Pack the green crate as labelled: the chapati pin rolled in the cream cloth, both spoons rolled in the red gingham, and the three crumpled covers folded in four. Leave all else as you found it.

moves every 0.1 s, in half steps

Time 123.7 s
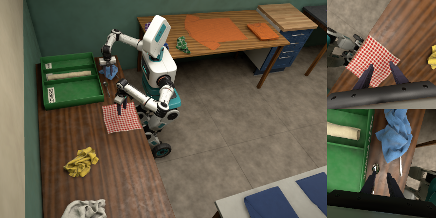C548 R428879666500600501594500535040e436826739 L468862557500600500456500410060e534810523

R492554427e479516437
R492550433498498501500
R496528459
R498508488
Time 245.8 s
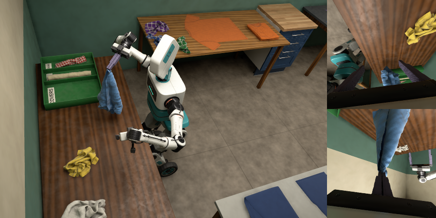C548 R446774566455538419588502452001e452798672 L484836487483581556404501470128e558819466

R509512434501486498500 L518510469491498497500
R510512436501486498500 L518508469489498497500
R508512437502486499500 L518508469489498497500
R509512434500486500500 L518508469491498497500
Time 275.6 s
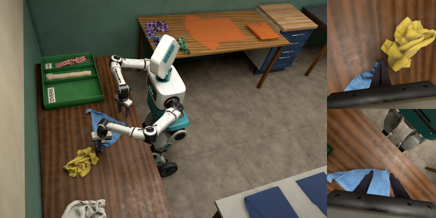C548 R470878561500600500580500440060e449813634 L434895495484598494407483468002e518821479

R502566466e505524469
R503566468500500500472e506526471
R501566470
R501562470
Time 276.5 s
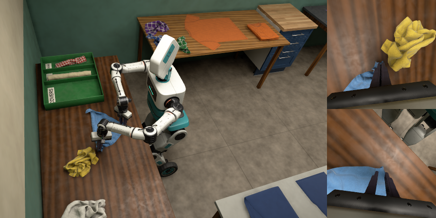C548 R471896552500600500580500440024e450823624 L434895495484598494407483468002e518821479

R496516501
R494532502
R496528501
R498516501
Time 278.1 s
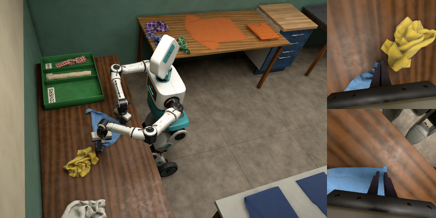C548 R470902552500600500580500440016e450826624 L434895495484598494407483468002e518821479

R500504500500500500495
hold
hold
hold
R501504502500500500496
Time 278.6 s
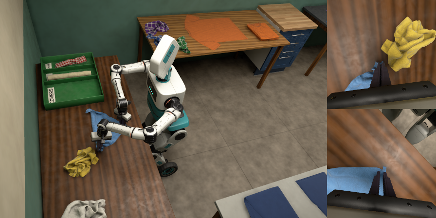C548 R470902552500600500580500440005e450826624 L434895495484598494407483468002e518821479

hold
R500504500501500502503
hold
R501504502500500500495
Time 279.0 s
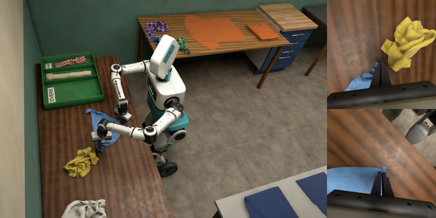C548 R470902552500600500580500440005e450826624 L434895495484598494407483468002e518821479

hold
hold
hold
hold
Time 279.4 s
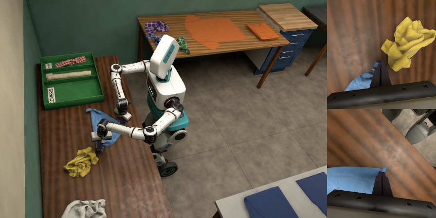C548 R470902552500600499580500440001e450826624 L434895495484598494407483468002e518821479

hold
hold
hold
hold
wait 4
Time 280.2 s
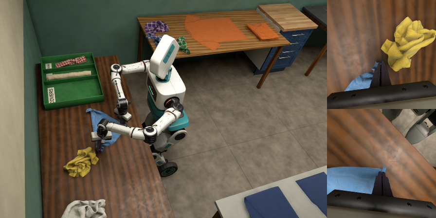C548 R470902552500600499580500440001e450826624 L434895495484598494407483468002e518821479

R486474510500494506500 L500474506499500502500
R472442519498486513500 L498448513497500505500
R468424520496482516500e495446531 L499438517498500507500
R468426520498484513500e497444532 L500440515498500507500
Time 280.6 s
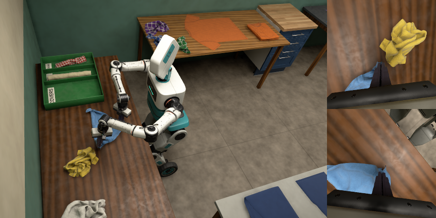C548 R465892556492600497585505447001e449819629 L434886498480598493408479468002e519817479

R468426520498484513500 L498442513498500507500
R467428521498484515500 L496442516498500507500
R457432524499482517500 L491440517497500509500
R446436527501480516500 L486440517495500512500e502470508
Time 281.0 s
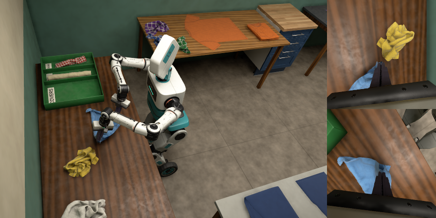C548 R457876560481598494590515459001e449809637 L433873501474596491409472468002e521812479

R440438529503478518500 L482442518493500512500
R440438529503478518500 L481442518494500514500
R440438529503480518500 L482442518496500514500
R440438529503480518500 L482442516496500514500
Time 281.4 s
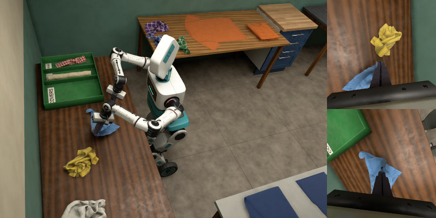C548 R444862567469595492593528474001e449803646 L429860505464592487413462470002e521806481

R442436528501480518500 L482442516494500514500
R442438528501480518500e507474544 L482440518495500516500e502474512
R442438528503478518500 L482440518496500516500e502472512
R439436527504478520500 L482440516496500514500
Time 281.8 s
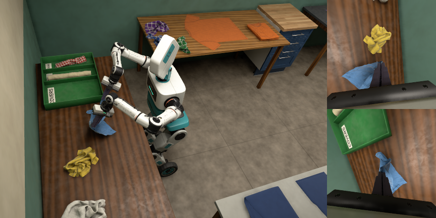C548 R431847573459590487591540490001e450798656 L425846509454587484418451471002e521801484

R439436527502480520500 L482442516496500514500
R441436526501480518500 L481442518494500514500
R437438519501484518500 L476438516494500514500
R431440513504488520500 L470438511494500514500
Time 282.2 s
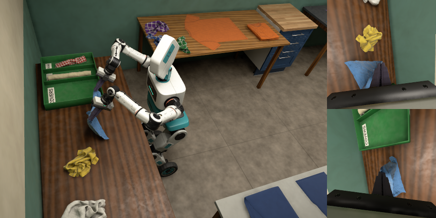C548 R417833579448584482585553504001e452796664 L421833513445581480424441473002e520796487

R430440509505490522500 L469440507496500516500e494476521
R430438509503490522500 L469438507495500516500
R430436511502490520500e509486510 L469436507495500516500
R430438511502490520500 L467436510495500516500
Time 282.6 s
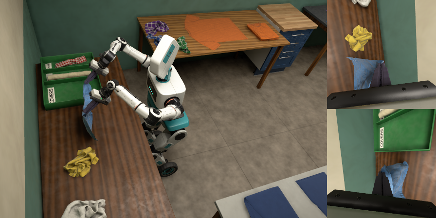C548 R401819581438575479575565512001e453794665 L414819514436573477431432476002e518791492

R430438509503490522500 L467438508494500514500
R431438508502490520500 L469438507494500514500
R432436510500490521500 L469438509496500516500
R436440509500492521500 L471442509496500516500
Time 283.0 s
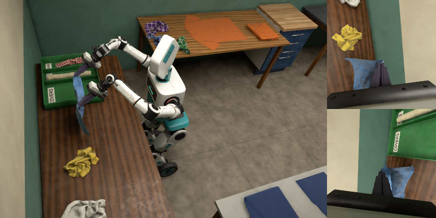C548 R386805584429566475563575519001e454792665 L407805516428565475439424478002e515788497

R460464506502496514500 L483464505497500509500
hold
hold
hold
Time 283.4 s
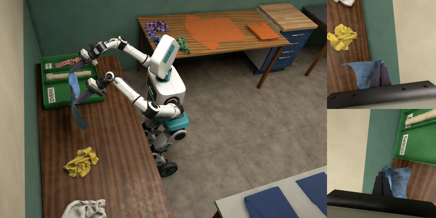C548 R381800584426562474558579521001e454792665 L404800517426562474442421479002e515787499

hold
hold
L500500500
hold
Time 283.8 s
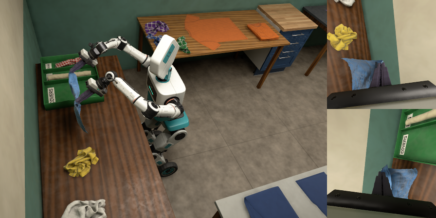C548 R381801584425561474558579520001e454792665 L404800517426562474442421479002e515787499

hold
hold
hold
hold
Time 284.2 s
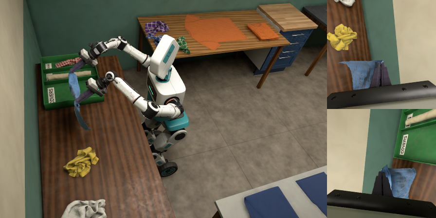C548 R381801584425561474558579520001e454792665 L404800517426562474442421479002e514787499

hold
hold
hold
hold
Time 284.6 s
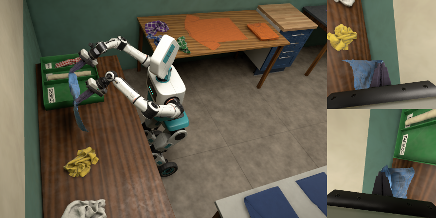C548 R381801584425561474558579520001e454792665 L404800517426562474442421479002e514787499

hold
hold
hold
hold
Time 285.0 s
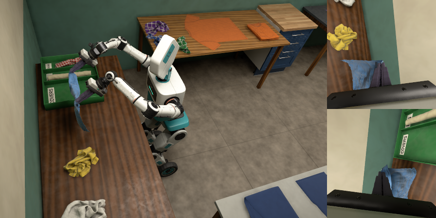C548 R381801584425562474558579520001e454792665 L404800517426562474442421479002e514787499

hold
hold
hold
hold
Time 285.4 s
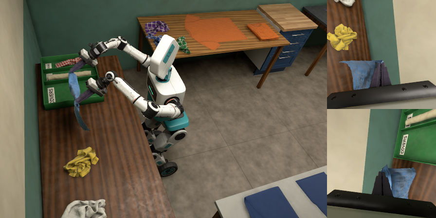C548 R381801584425561474558579520001e454792665 L404800517426562474442421479002e515787499

hold
hold
hold
hold
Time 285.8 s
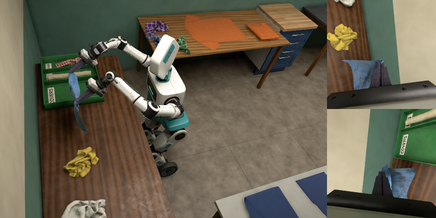C548 R381801584425561474558579520001e454792665 L404800517426562474442421479002e515787499

hold
hold
hold
hold
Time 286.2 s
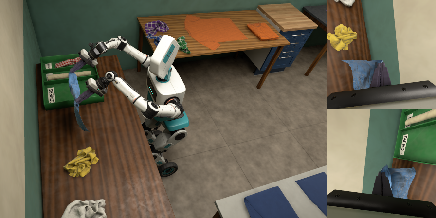C548 R381801584425561474558579520001e454792665 L404800517426562474442421479002e515787499

hold
R507526504501498496500 L509526501501500496500e508500491
R517552507502498493500 L520554502502500493500
R520564511501500491500e495516525 L521562502504500493500
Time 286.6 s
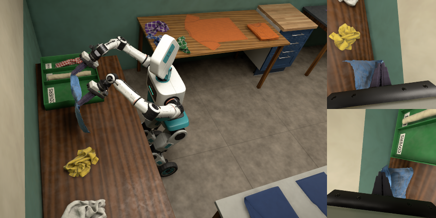C548 R383808585428564474560577522001e453794667 L407808517428564474440423479002e516788497

R524562509503500491500 L524562503503500491500
R536556514505500490500 L536558510503500489500
R548552519505500488500 L546552515504500486500
R552550520504500486500 L552548520506500486500
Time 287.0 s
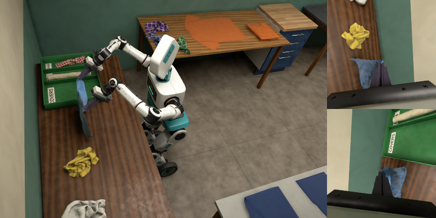C548 R392820589433570476566571524001e453797673 L416820520433571476433429477002e518791492

R551550518504500486500 L554550519506500486500e516504485
R553550517506500486500 L553552517504500486500e516502485
R554550519506500486500 L554550519504500486500e512506486
R554552519504500486500 L552550520504500486500e510508486
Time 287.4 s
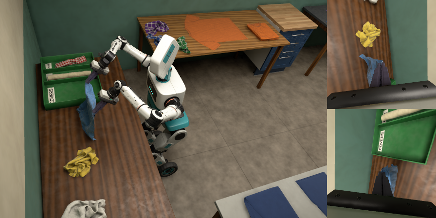C548 R404832593440578479573563526001e453800678 L428832524441578479427437474002e522792488

R551550518504500486500 L552552520504500486500e510510486
R552550520506500486500 L553550517506500486500e510510486
R554550519506500486500 L553550517506500486500
R553550517504500486500 L551550518504500486500
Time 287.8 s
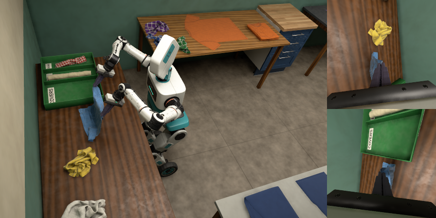C548 R416843597449584482579555528001e453803682 L440843528449584482421446472002e524795485

R551550518504500486500e503508516 L552550520504500486500
R550548518506500486500 L551548518506500486500
R550546518506500486500 L550548518506500486500
R549548516506500486500 L548550519505500484500
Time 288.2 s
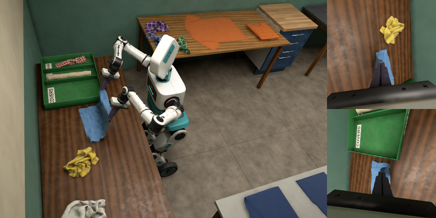C548 R427854601457589485584545530001e453805685 L451854532458589485416455470002e525798483

R550550518505500484500 L549550516504500484500e501508496
R550550518505500484500 L549548516504500486500e503508495
R551548516506500486500 L550548518506500486500e500512494
R549548516506500486500 L550548518505500484500e496514495
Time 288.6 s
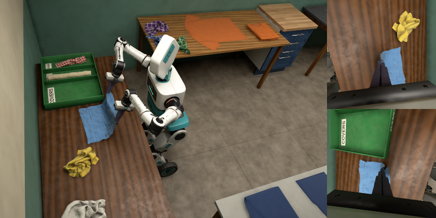C548 R438865605468594489589534531001e453808686 L462865536468594488411466469002e525800481

R549548516504500484500 L549548516505500484500e498514494
R550548518504500484500 L549548516506500486500
R550546518506500486500 L549548516506500486500
R549546516506500486500 L549548516506500486500
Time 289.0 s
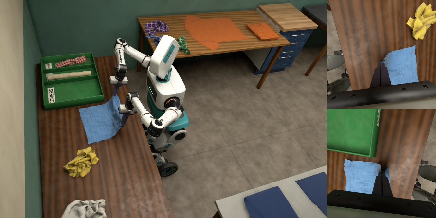C548 R449876609478597492592523532001e452812688 L473876540479597492408477468002e525804480

R549548516506500486500e497512503 L550546518506500486500
R547544517506500486500 L547542517504500486500
R545538516504500484500 L544540514504500484500
R542536514504500484500 L542538514505500484500
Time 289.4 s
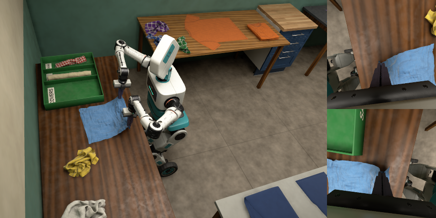C548 R459885612489599496594512533001e452816688 L483885543490599496406489467002e523808479

R540536515506500486500 L540536515506500486500
R542536514506500486500 L540536515506500486500e494514500
R540534513504500486500 L540534515504500486500
R524520509503500491500 L524520509503500491500
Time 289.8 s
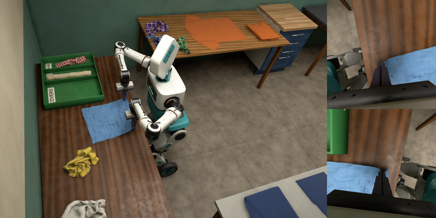C548 R468893615499600500594501533001e451820688 L492893546500600499406500467002e522811479

L507506502
hold
R500500500
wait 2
R502512501501500496500 L502512501501500496500
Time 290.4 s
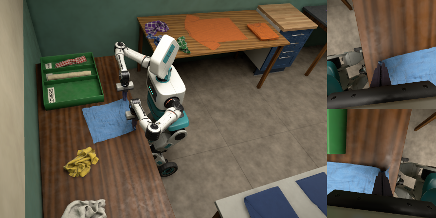C548 R468893615500600500594500533001e451821688 L492893546501600500406500467002e522812479

R504524501503500489500 L505524503503500489500
R505530503504500486500 L505528503504500486500
R507526502505500488515 L507526502505500488514
R514516504505500488500 L514518504505500488500
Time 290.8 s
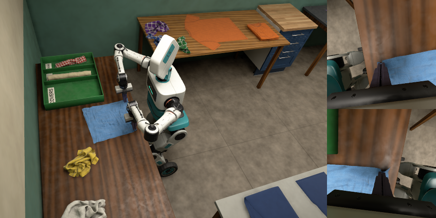C548 R469899616509600503594491533001e450824687 L493899547509600503406510467002e519816479

R518506505505500488520 L519506507505500488519
R519500507503500489500 L519500507503502491500
R519498507503500491505e499498498 L519498507503500491524
R516498505503500491500e499494498 L517498507503500491500
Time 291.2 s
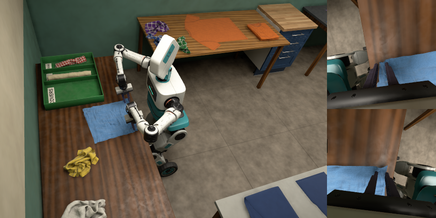C548 R473899617517598506593482532026e449825687 L498899548518598506407518468026e519818479

R514498504502500493500 L514498506504500493500
R509498503501500496500 L509498503
L504498501499500498500
hold
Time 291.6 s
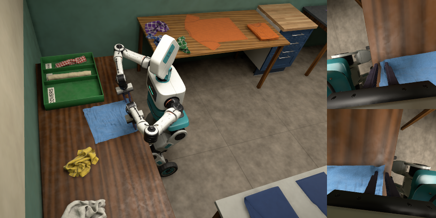C548 R475899618521598507592478532026e449825687 L500899549521597507408522468026e519818479

hold
R486462494499500504503 L484464495499500504503
R465428488497500511500 L467430487497500511500e516456499
R441440478495500512500 L447440478495500512500
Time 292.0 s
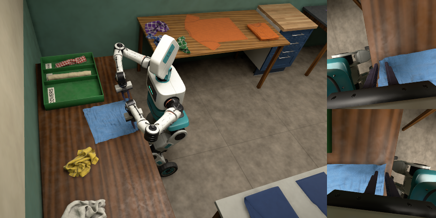C548 R472891616517598506593482532026e450821687 L496891548517598506407518468029e521814479

R422468470495500512500 L433466472495500510500
R410480467497500511500 L424478469497500509500
R410478465497500511500 L426478468497500511500
R412478464495500512500e494486473 L426478468495500512500e494490506
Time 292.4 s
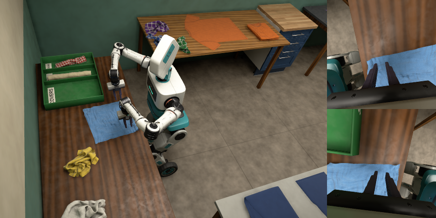C548 R453885609509600503594490533029e448819682 L480884541510599503406510467029e520811480

R410480467495500512500e494484473 L426478468495500512500e491486511
R410478467497500511500 L426478468495500512500e489490512
R417478469497500511500 L431480471497500511500e488496510
R450488480 L457488482498500507500e494496506
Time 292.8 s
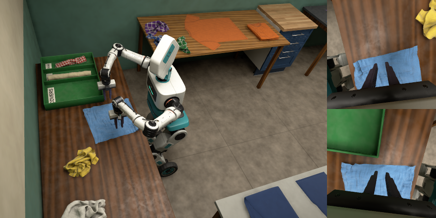C548 R434880602501600501594498533029e447816675 L464880534501600501406501467029e517809482

hold
R500500500499500502500 L500500500
hold
R500504500 L500504500
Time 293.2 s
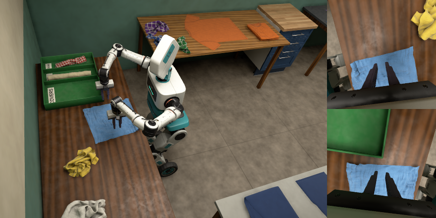C548 R432879601500600500594500533029e447816675 L462879534500600500406500467029e517809483

R500522500500494500500 L504522501500496500500
R501542502500490500500 L509544501500490500500
R502552501500490500500 L509552501500488500500
R502552499500490500500 L509552501500490500500
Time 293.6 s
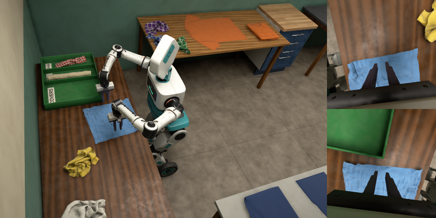C548 R432887601500600500592500538029e446819675 L463887534500600500408500462029e517812482

R502552499500490500500 L511552501500490500500
R502550499500490500500 L509552501500490500500
R501544502 L506546500e498512499
R500536500 L502536501
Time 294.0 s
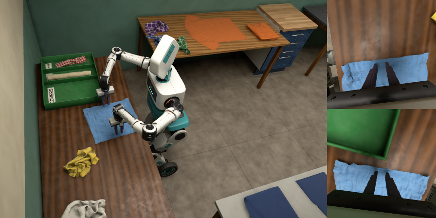C548 R432898601500600500590500544029e445825675 L465898534501600500410501456029e516817481

R500524500 L498522501
R500514500e500500500 L500514500
R500510500 L500510500
R500508500 L500508500
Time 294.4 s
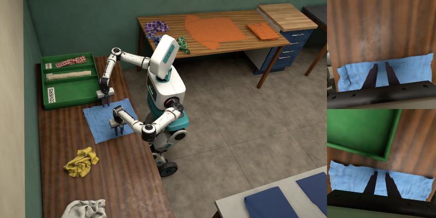C548 R432902601500600500590500544029e445826675 L465902534501600500410500456029e516818481

R500506500500500500497 L500506500501500502497
R500504500500500500496
R500504500500500500509
L500502500499500498496
